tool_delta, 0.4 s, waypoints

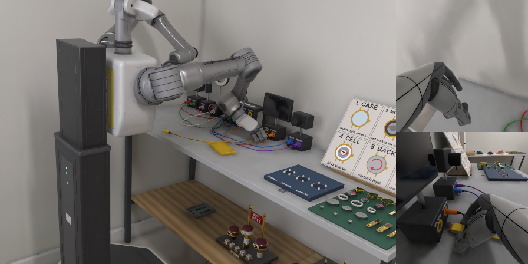R 335 651 1879, 52 81 28, 48 0 -88, 6, tips 17 35 122, 19 67 124, 7 47 80, -11 43 71. L -145 462 2069, 12 82 57, 98 -1 -20, 17, tips 16 -28 123, 17 -74 124, 7 -47 80, -11 -43 71. Base. Camera 655, 2 32 95, 100 -6 0

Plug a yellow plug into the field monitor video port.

R503499497501500500494t501511496i502487495m500500495r500500495 L500501500499500501499t501500500i500500500m500500500r500500499 B500500500
